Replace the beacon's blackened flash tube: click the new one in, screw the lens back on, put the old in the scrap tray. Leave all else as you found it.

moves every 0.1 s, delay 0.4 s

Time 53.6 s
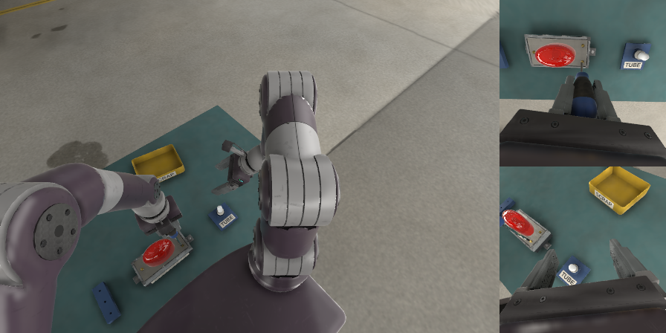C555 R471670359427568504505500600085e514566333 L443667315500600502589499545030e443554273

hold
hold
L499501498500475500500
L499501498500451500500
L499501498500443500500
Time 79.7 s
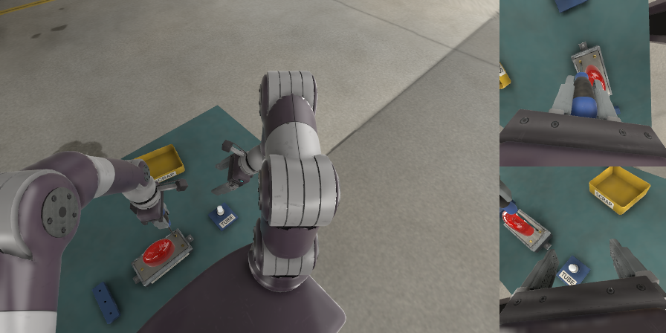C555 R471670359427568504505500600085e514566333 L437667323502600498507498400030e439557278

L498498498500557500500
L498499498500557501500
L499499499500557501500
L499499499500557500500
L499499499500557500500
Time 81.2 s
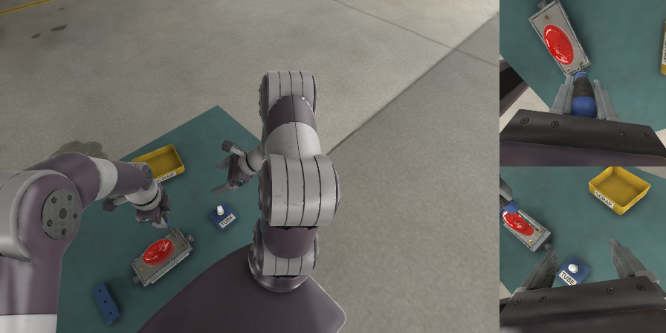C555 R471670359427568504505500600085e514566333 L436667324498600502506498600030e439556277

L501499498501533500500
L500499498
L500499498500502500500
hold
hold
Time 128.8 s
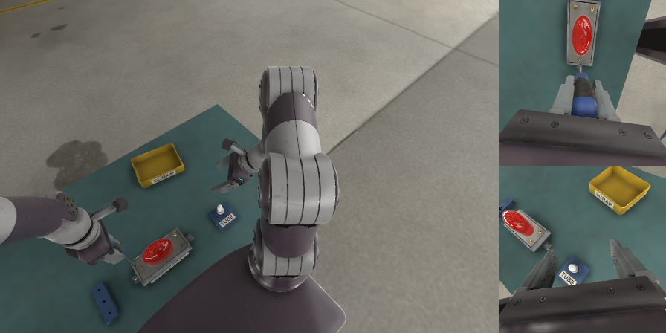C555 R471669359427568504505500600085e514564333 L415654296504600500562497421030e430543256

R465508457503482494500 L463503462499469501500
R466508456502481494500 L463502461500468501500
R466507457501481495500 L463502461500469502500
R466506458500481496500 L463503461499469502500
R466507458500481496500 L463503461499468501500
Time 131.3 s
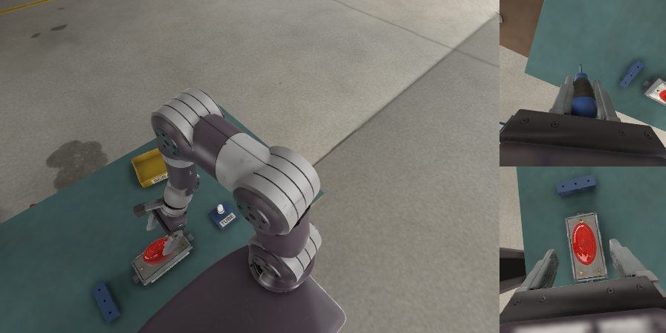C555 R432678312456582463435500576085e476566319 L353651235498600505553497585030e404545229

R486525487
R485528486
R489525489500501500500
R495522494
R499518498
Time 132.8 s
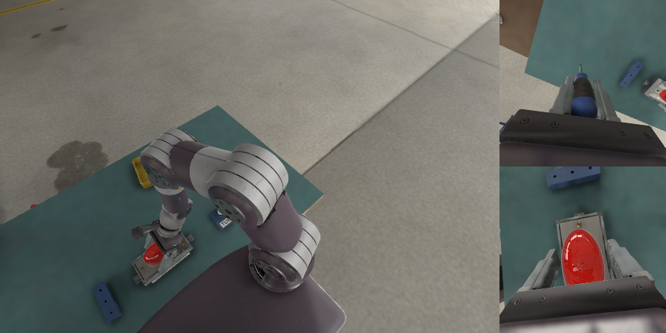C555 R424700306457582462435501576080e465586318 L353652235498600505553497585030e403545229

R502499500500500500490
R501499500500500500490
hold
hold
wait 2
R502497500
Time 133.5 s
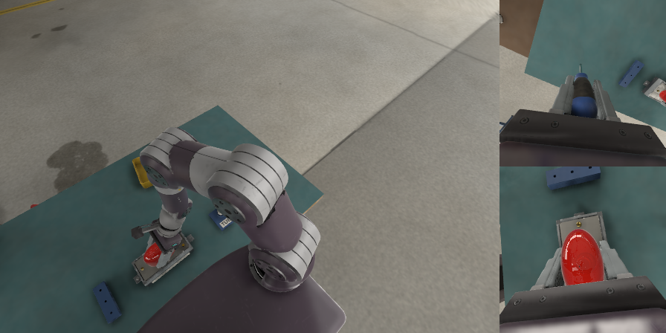C555 R424700306457582462435501576055e465586318 L353652235498600505553497585030e403545229

R502496500
R501495500
R501495500
R501496500
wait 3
R503482500502500507500
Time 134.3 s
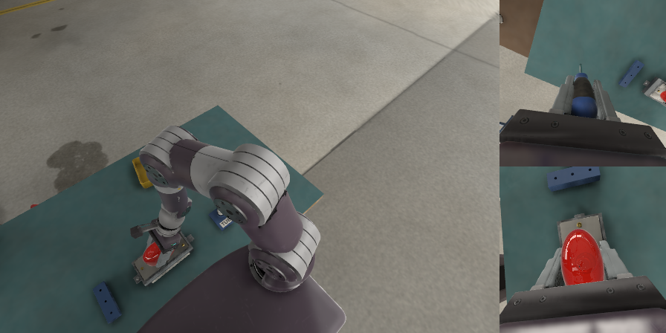C555 R424699306457582462435501576055e466584318 L353652235498600505553497585030e403545229

R504465499504500514500
R502456494505500517500
R496455488504499516500
R481470478502499510500
R467489468
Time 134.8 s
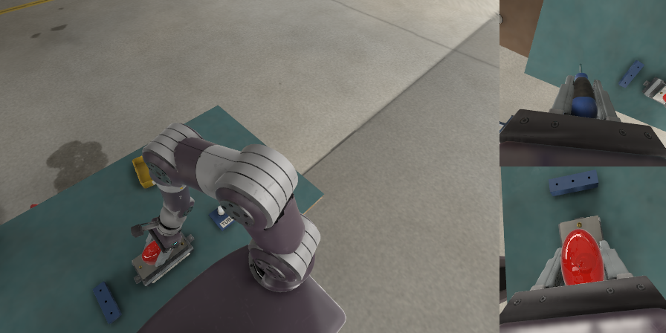C555 R425693305451580464435495576055e469582317 L353652235498600505553497585030e403545228

R461498463
R461499462
R462498462
R464499462
R466508464
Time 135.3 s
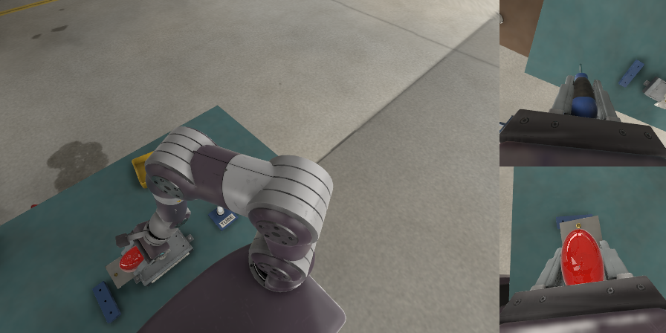C555 R414679295438571468437479575055e475573306 L353652235498600505553497585030e402545229

R469520469500500499500
R478534480497500491500
R488545492494500484500
R495544499495500484500
R499535502497501488500
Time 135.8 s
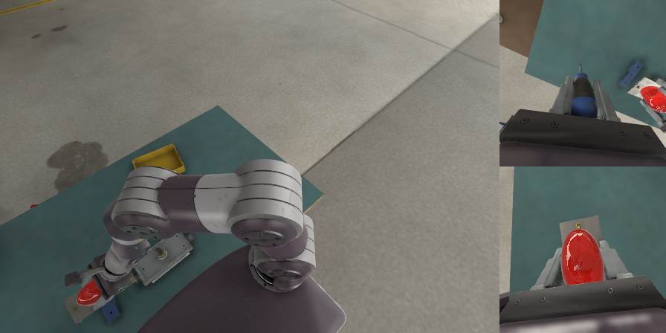C555 R393682275438572468437479575055e464578293 L353652235498600505553497585030e403545229

R502523502498501493500
R503512500
R502504500
R501501500500500500524
hold
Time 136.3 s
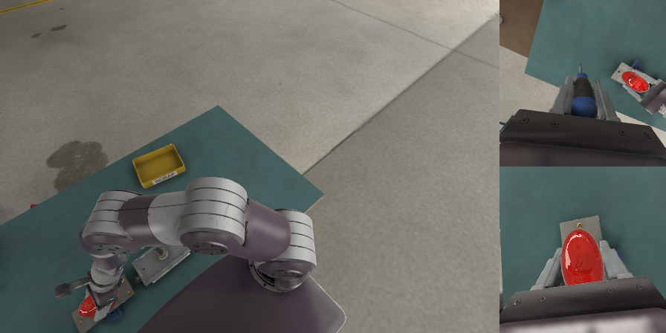C555 R388703271457582462434501576055e448593292 L353652235498600505553497585030e404545229

hold
hold
hold
hold
R502485500500500501500
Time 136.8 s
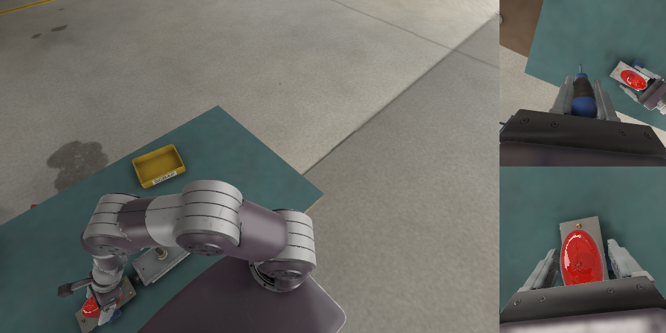C555 R388705272457582461435502576079e446596292 L353652235498600505553497585030e403545229

R502470500499500502500
R503460501498500503500
R507456504498500503470
R518466515498500503500
R529480526497499502500
R534491531497499502500
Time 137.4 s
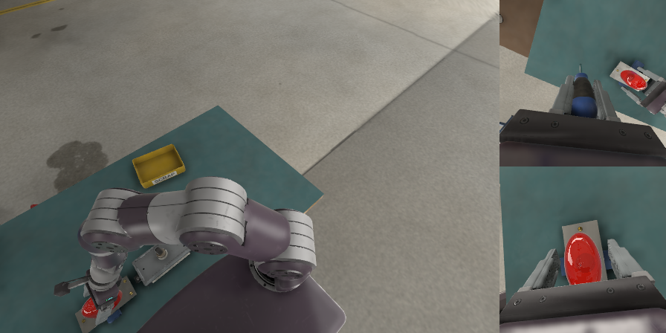C555 R388699272456581461435501576079e447591292 L353652235498600505553497585030e403545229

R536498533498500503500
R537501533498500503500
R538501533497500503500
R538500533497500503500
R537500533498500502500
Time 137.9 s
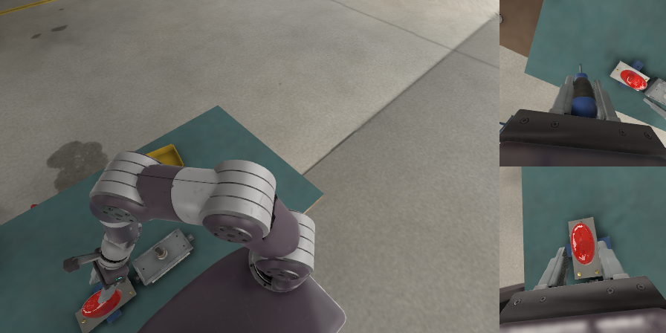C555 R398684282452577458434501575049e457578300 L353652235498600505553497585030e403545229

R536501532498500502500
R534501531498499503500
R528501525498499502500
R520500517499500501500
R512500508
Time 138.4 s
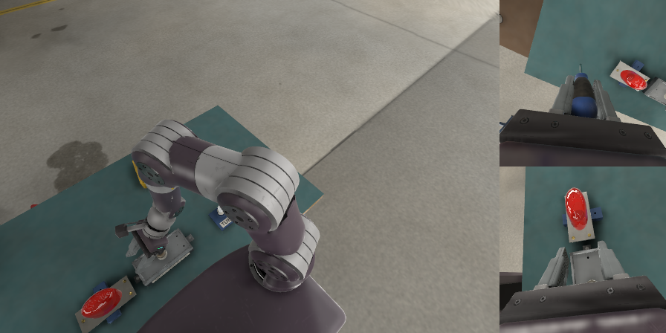C555 R418684299447572454435500576049e468577316 L353652235498600505553497585030e403545229

R505500501500500500500
hold
hold
R495509495
R490519491
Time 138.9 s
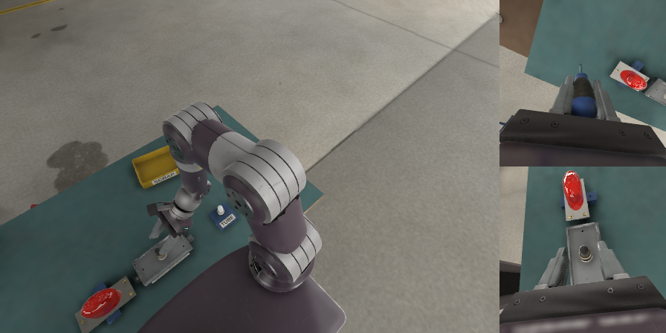C555 R430685311445568452434500576049e475578326 L353652235498600505553497585030e402545228

R490521490
R492519493
R495516495
R498513496
R500508499
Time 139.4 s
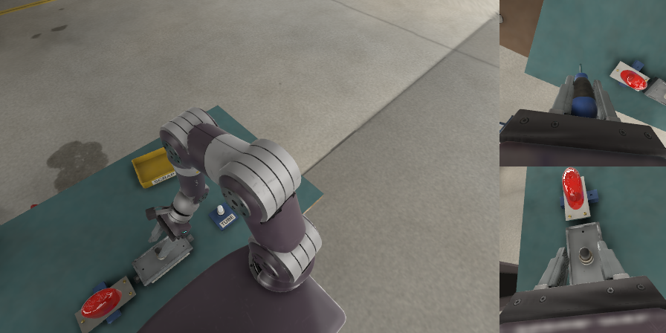C555 R428689309445568452434500575049e472582326 L353652235498600505553497585030e402545229

hold
hold
R502499500500500500460
R502499499500500500460
R501499500500500500468
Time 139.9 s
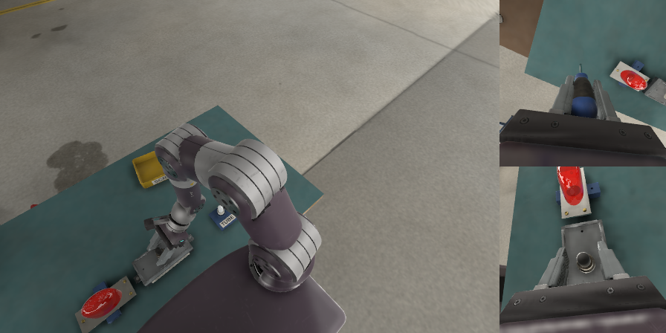C555 R425698306445568452434500575049e469590325 L353652235498600505553497585030e403545229

hold
hold
hold
hold
R501496499
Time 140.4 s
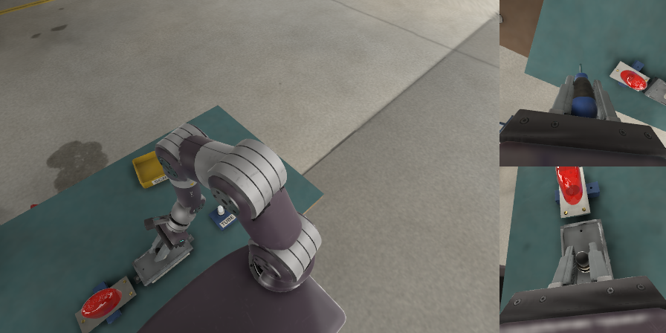C555 R425698306445568452434500575022e469590325 L353652235498600505553497585030e403545228

R501493499
R502491499
R502493500
R502492500
R502490500
R501488500
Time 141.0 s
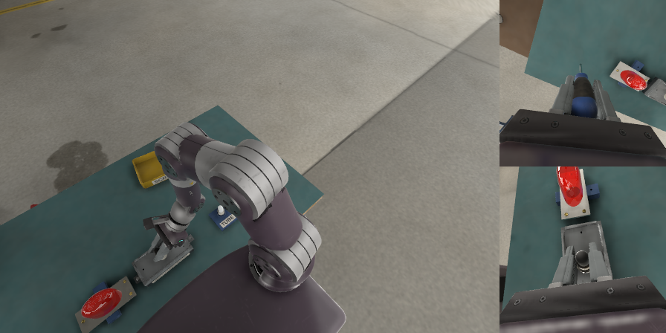C555 R425696306445569452434500575022e469589325 L353652235498600505553497585030e403545228

R501487500
R501491499
hold
R501499500
hold
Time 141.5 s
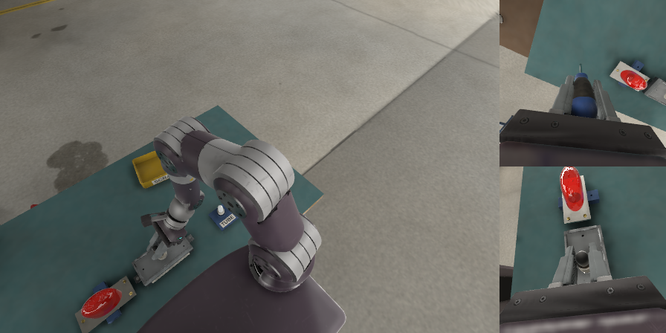C555 R425691306445569452434500575022e470585324 L353652235498600505553497585030e403545228

R501497502
R500488507500503500500
R498481515500506500500
R495486531501509499500
R492495546501511498500
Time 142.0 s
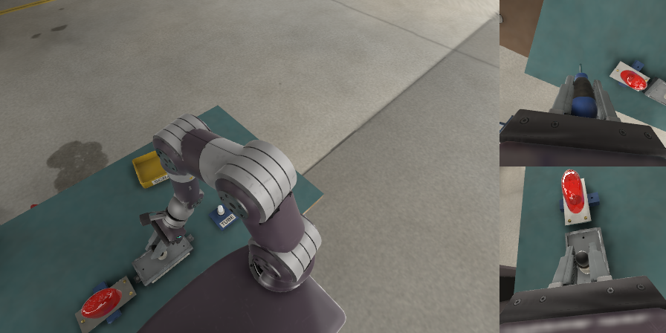C555 R425689306445568452434500575022e471583324 L353652235498600505553497585030e403545228

R490500554501512499500
R490501555501513499500
R490501554501514499500
R490501553501514500500
R491501553501514500500
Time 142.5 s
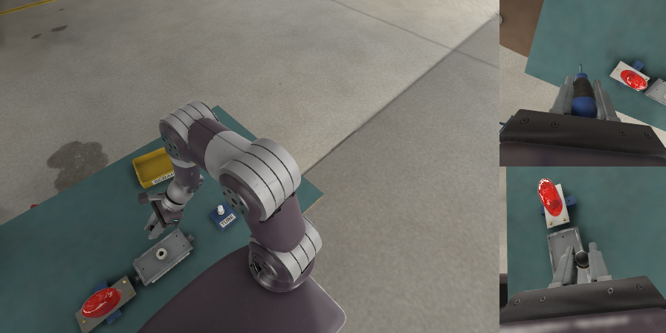C555 R421684323440570461446501584022e473578328 L353652235498600505553497585030e402545229

R491501553501514500500
R490500554501513501500
R489500554501513501500
R490501554501514501500
R490501554501514502500
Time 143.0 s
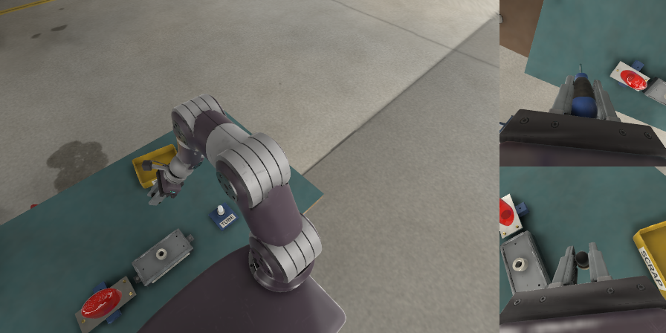C555 R416685352433571477469501595022e475583338 L353652235498600505553497585030e403545228

R491500553501514502500
R491499550501513502500
R493499541500511502500
R495500528500508502500
R498500514
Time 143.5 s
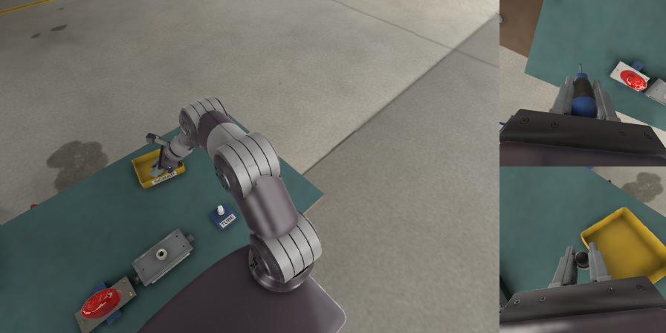C555 R410686381429570494493500600022e476591347 L353652235498600505553497585030e403545228

R500499504
hold
hold
hold
hold
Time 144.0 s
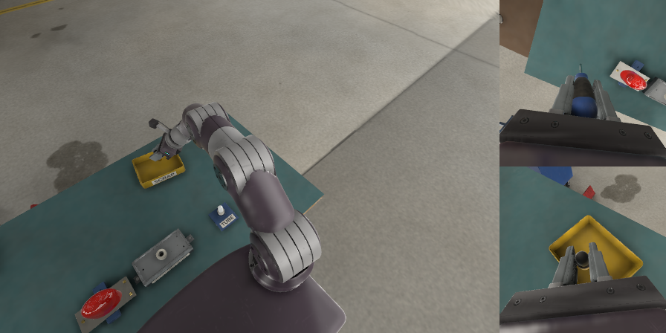C555 R407687397427568504506500600022e476599351 L353652235498600505553497585030e403545228

R500511500
R500523501
R500531501
R500533501
R501527500
R501518499
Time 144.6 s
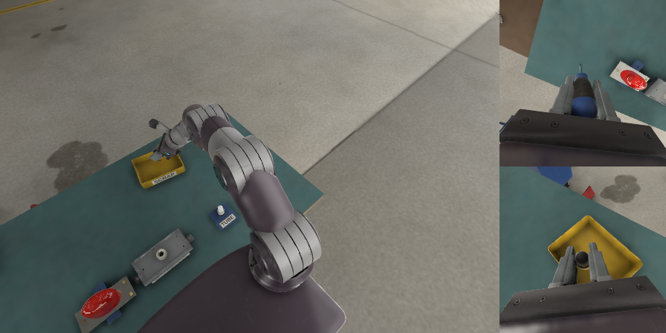C555 R406688398427568504506500600022e476601352 L353652235498600505553497585030e403545228

R501511499
R501507499
R502503499
R501500500501500500527
hold
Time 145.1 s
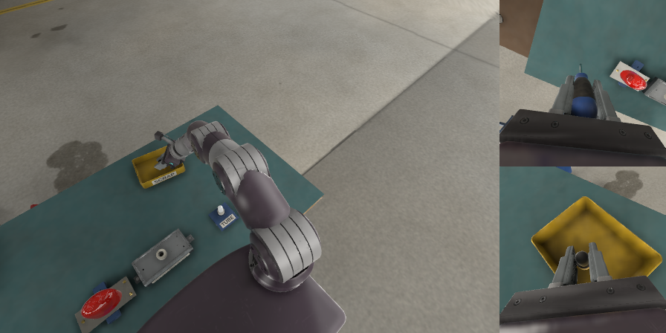C555 R406703398427568504506500600022e475616353 L353652235498600505553497585030e403545228

R501499499500500500500
hold
hold
hold
hold
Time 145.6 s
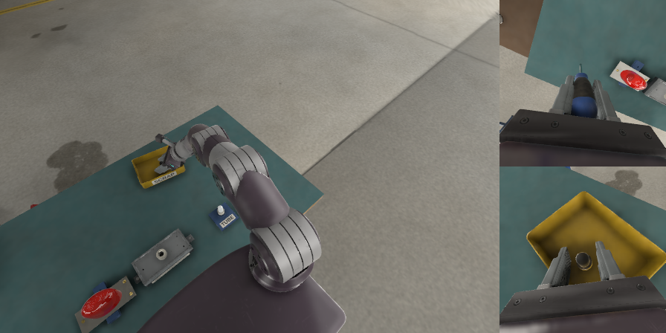C555 R406706398427568505506500600049e475618352 L353652235498600505553497585030e403545228

R509486499
R517471498
R517459496
R516455493
R525467484
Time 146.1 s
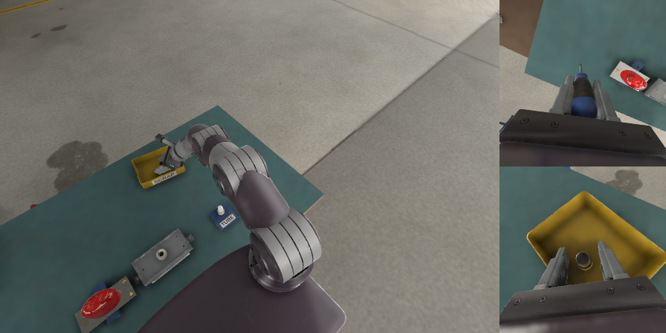C555 R406706398427568505507500600049e475618352 L353652235498600505553497585030e403545228

R537485474499498499500
R543497468499492498500
R545502466500486498500
R545504465500483498500
R545504465499481498500
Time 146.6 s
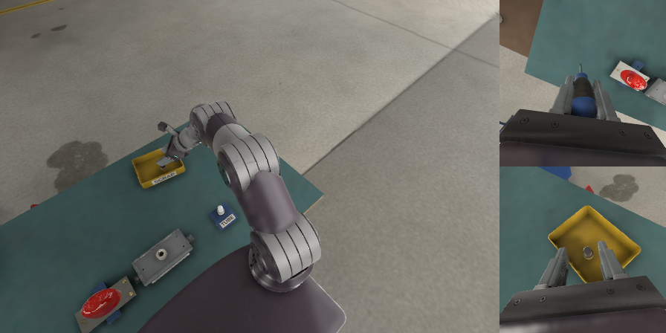C555 R416688395427568506507499600049e481596351 L353652235498600505553497585030e403545228

R545504464499480498500
R546504464499481498500
R545504464499481499500
R545504464499480500500
R545503465499480501500
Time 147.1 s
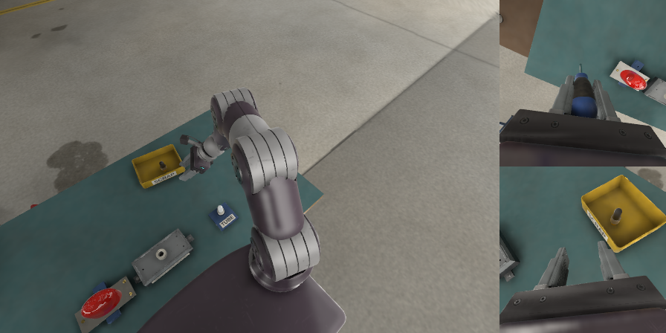C555 R439688377430570489483499599049e492587350 L353652235498600505553497585030e403545228

R544503466498481501500
R536502472498484501500
R525501479498487501500e509501509 Le500501500
R513501488499492501500
R505500496
